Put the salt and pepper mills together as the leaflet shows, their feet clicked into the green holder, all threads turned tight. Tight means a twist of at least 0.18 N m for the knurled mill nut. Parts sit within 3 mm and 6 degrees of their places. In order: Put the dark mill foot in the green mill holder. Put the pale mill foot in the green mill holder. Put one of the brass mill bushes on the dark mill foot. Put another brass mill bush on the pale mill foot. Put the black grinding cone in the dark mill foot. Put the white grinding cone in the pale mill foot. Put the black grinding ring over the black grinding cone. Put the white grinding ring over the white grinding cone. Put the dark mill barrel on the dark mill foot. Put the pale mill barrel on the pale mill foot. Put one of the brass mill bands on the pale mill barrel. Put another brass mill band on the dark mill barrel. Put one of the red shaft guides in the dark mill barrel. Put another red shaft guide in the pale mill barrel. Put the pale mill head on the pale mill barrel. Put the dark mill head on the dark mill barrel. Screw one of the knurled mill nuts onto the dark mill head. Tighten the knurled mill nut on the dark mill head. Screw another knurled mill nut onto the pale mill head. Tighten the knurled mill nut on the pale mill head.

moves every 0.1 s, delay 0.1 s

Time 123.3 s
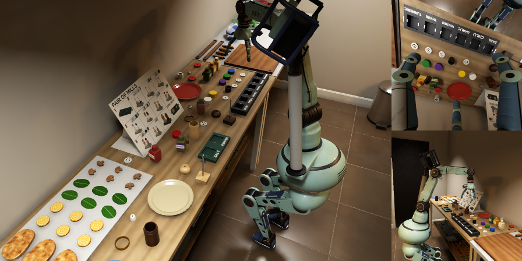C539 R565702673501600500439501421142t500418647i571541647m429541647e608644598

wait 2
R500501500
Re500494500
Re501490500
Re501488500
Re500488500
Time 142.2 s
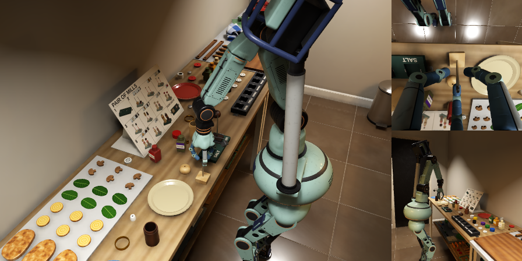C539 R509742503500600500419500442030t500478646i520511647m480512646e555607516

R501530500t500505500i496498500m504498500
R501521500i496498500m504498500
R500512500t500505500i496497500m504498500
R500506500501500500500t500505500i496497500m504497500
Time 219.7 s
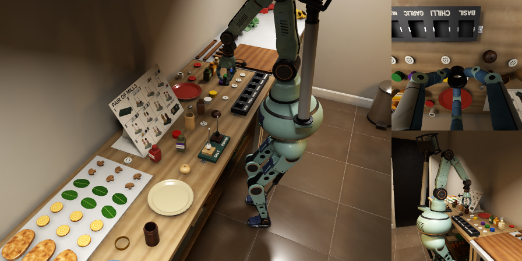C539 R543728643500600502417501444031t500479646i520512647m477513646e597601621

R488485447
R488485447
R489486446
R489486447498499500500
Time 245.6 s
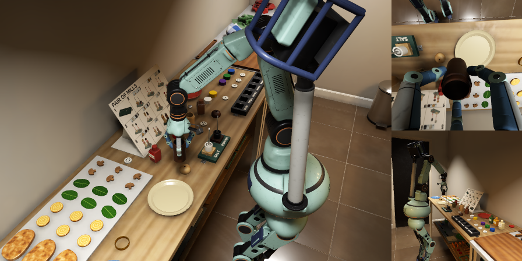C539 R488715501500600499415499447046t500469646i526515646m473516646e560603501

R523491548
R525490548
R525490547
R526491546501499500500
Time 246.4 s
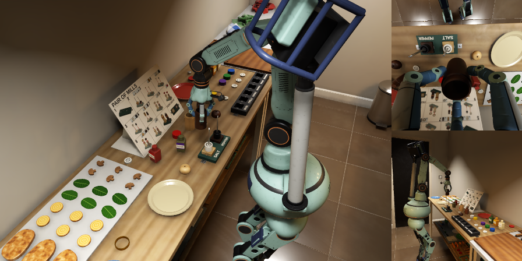C539 R511707542500600499416499445046t500469646i526515646m473516646e573600501

R530492546
R529497545
R528506544501499499500
R521524533
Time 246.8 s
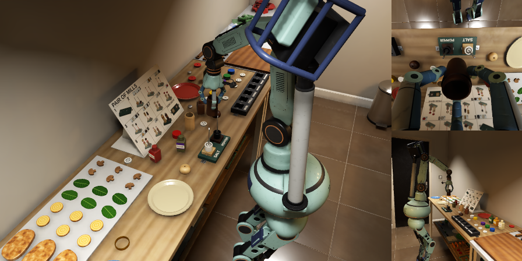C539 R524706561500600499417499444046t500469646i526515646m473516646e571601504

R513541521
R506551510
R501552504502499500500
R499543501
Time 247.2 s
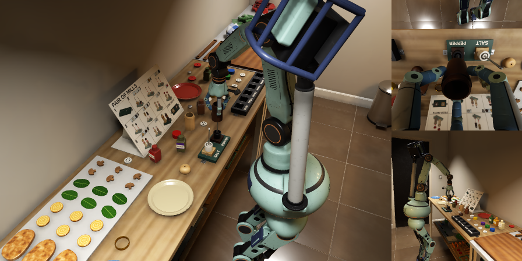C539 R527726567500600500417500444046t500469646i526515646m473516646e562604516

R500530500
R500516499
R500505500500500500500
hold
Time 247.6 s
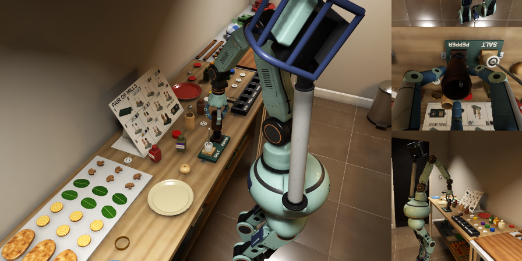C539 R527735567500600500418500443046t500469646i526515646m473516646e558606520

hold
R500500499
R501502498
R501504498
R501504498
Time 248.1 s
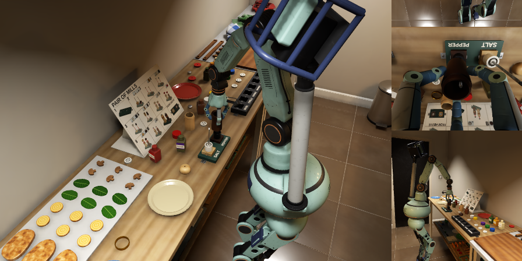C539 R528735567500600500418500443046t500469646i526515646m473516646e558606521

R501504497
R501504497
R501505497
R501505498t500516494i482488492
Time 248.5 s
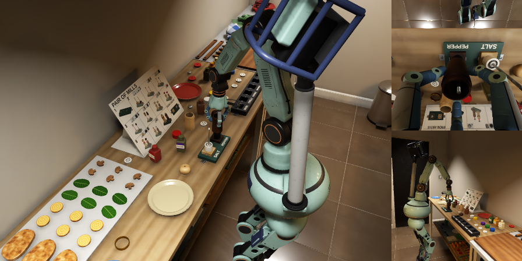C539 R528737565500600500418500443046t500469646i526515646m473516646e557606521

R501504499500501500500
R500503500500508500500
R500503500500515500500
R500502500500518500500
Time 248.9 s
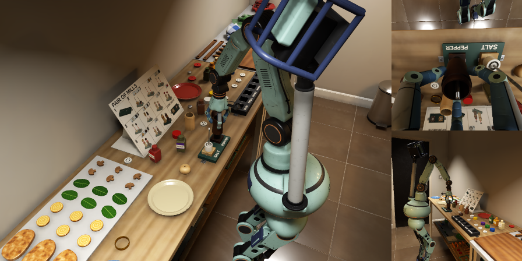C539 R528739565500600500413500450046t500469646i526515646m473516646e557607522

R500502499500518500500
R500502499500518500500
R500503500500517500500
R500504500500510500500
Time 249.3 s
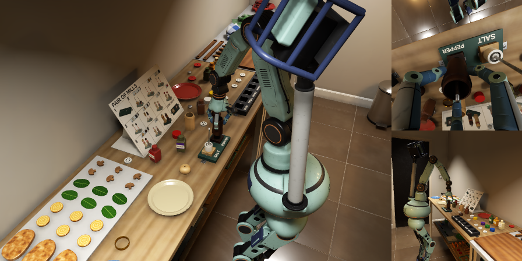C539 R528740565500600500403500476046t500469646i526515646m473516646e556607523

R500504500
R500505500
R500505499500500500500
R500504499
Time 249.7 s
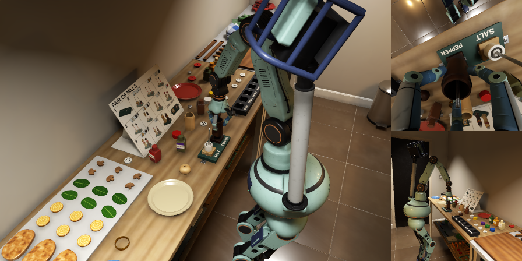C539 R528742565500600500402500482046t500469646i526515646m473516646e555608524

R500504500
R500505500
R500505500
R500505500
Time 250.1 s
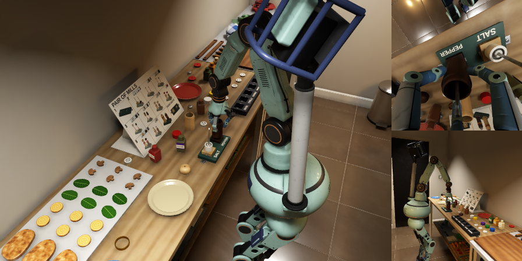C539 R528744565500600500402500482046t500469646i526515646m473516646e554609526

R500504500
R500504500
R500504500
R500503500
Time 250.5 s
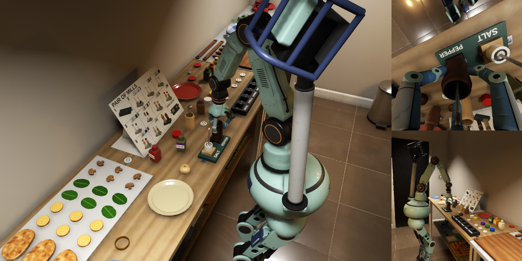C539 R528746565500600500402500482046t500469646i526515646m473516646e553609527

hold
hold
R499500500
hold
R499499500
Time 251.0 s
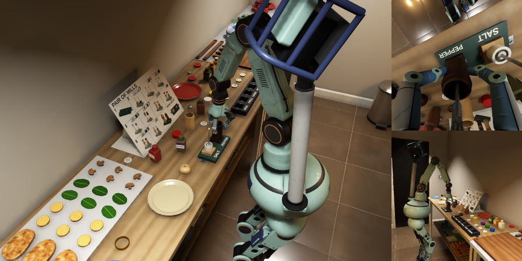C539 R528746565500600500402500482046t500469646i526515646m473516646e552610527

hold
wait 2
Rt500508498i490494497m509494497
R500499500t500499500i499500500m501500500
R500498500t500498500i502501500m498501500
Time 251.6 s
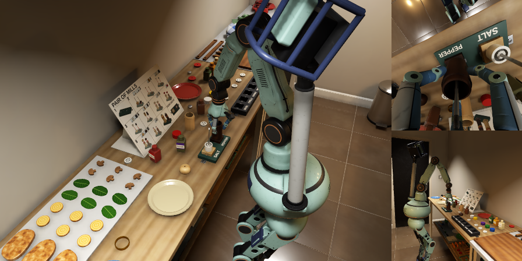C539 R528746565500600500402500482047t500468647i527515647m473516646e553609527

R500495500t500496500i503502500m497502500
R500485500500499500500t500490500i510506500m491505500
R499473500500498500500t500487500i512507500m489506500
R495463504500497500500t500491500i509505500m491505500
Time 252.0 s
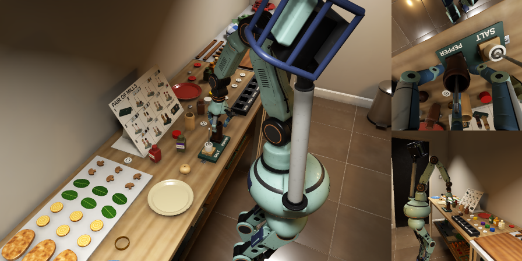C539 R528739565500600500402500480065t500459647i535520647m466520647e556607522

R488460510500496500500m495502500
R476476519499495500500
R466497527499495500500
R462512531500496500500
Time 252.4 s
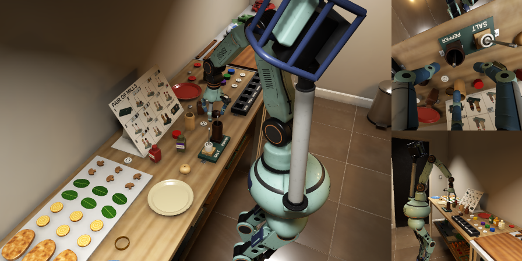C539 R518729572500600500404500474074t500455647i539522647m461522646e556607522

R462518530500496500500
R464520529500495500500
R465520528501496501500
R471518524501497501500
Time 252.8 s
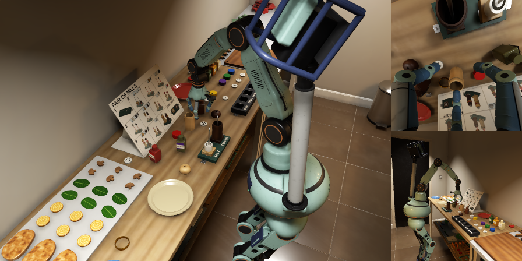C539 R502737585501600500405501468074t500455647i539522647m461522646e543617535

R479513517501497501500
R489506508
hold
R500500500
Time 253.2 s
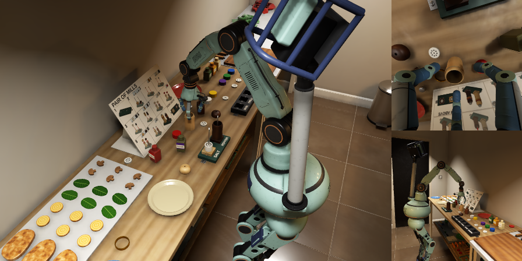C539 R496740590500600500406500465074t500455647i539522647m461522646e539622539

hold
hold
hold
R497509507t500505500i495497500m504498500
R494519513499500500500
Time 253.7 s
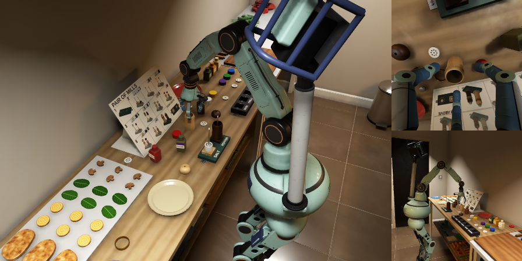C539 R496741590500600500406500465074t500455647i539522647m461522646e538623541

R495526510t500505500m504498500
R498526503t500505500i495497500m504498500
R500521499t500505500i495497500m504498500
R500514499t500505500i495497500m504498500
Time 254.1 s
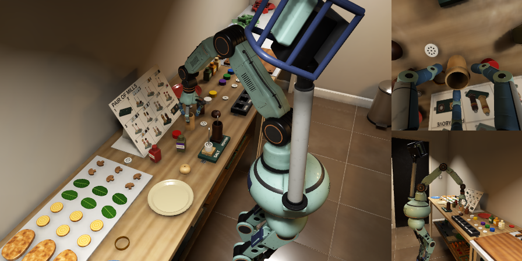C539 R494751594500600499406500465062t500462647i533519647m465520647e534630546

R500508500t500505500i495497500m504498500
Rt500505500i495497500m504497500
Rt500505500i495497500m504497500
Rt500505500i498499500m504497500
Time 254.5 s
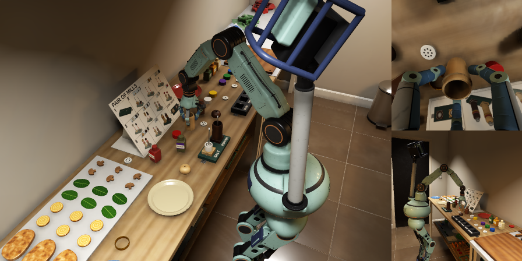C539 R494754594500600499406500465050t500468647i528516647m470517647e533631546

Rt500501500i498499499m501500500
Rt500506498i491495497m508496498
Rt500512495i483490493m515491494
R500497500t500516494i479487491m520488492
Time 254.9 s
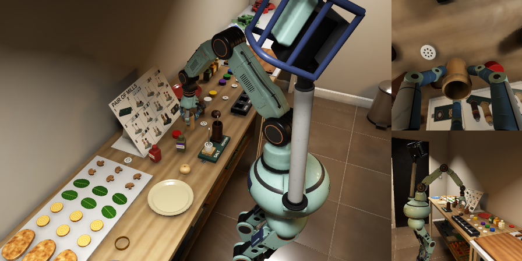C539 R494754593500600500406500465047t500470646i526515647m471516647e533631546

R500485500500499500500i480488491m520489492
R500471500500498500500
R503458497500498500500
R507451494500497500500
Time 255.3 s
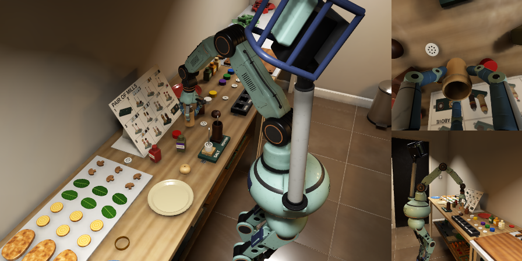C539 R495743593500600500407500463045t500470646i526515647m472516646e537625542

R515453485500496500500
R523460476500496500500
R528467468500497500500
R529472463500497499500
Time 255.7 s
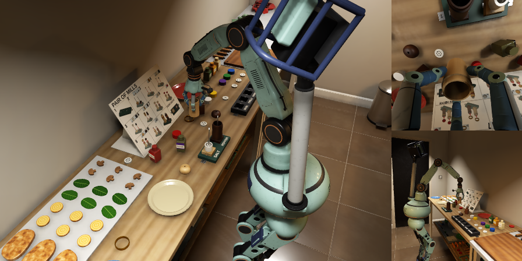C539 R504725583499600500409500458045t500470646i526515647m472516646e549612529

R526474459499497499500
R522474457499497500500
R517474455499496500500
R512475452499496499500
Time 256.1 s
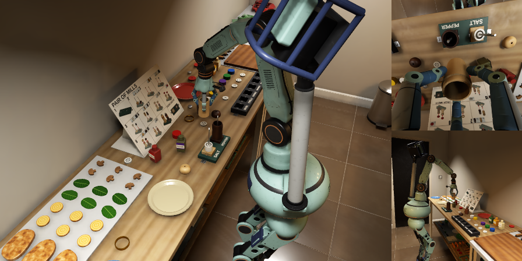C539 R514713565499600500412499453045t500470646i526515647m472516646e563603512

R508477450499497499500
R504485452499497499500
R502511464499496500500
R500538479499496500500
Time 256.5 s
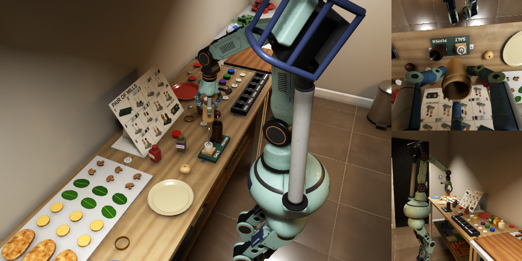C539 R517709545500600501414500448045t500470646i526515647m472516646e574600501

R499552491499497500500
R499553497500497500500
R500544499
R500530500500498500500
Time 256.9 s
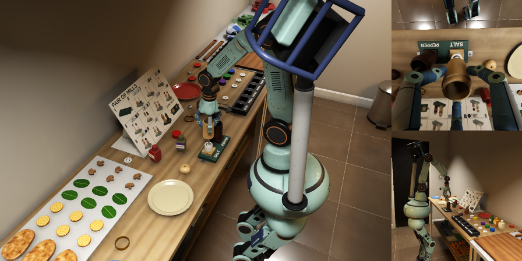C539 R516731543500600500417500445045t500470646i526515647m472516646e562603509

R500515500
R500505500
hold
hold
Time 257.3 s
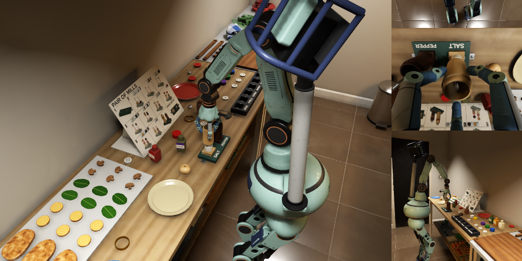C539 R516735543500600500417500444045t500470646i526515647m472516646e559604511

R501501500
R501503500
R501504500
R500504499
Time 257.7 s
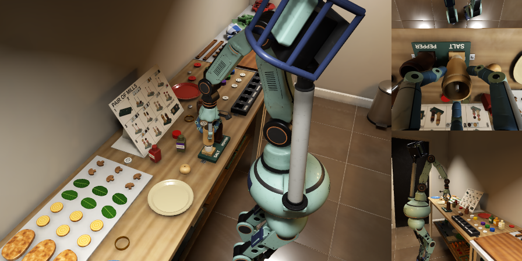C539 R517736543500600500417500444045t500470646i526515647m472516646e558604512

R501504499
R501504499
R501504500
R500504500
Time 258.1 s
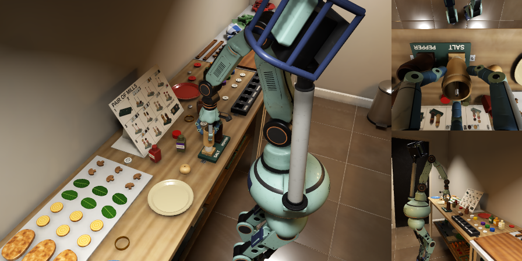C539 R517738543500600500417500444045t500470646i526515647m472516646e557605512

R500504500500504501500
R500503500500512501500
R500502500500517500500
R500501500500518500500
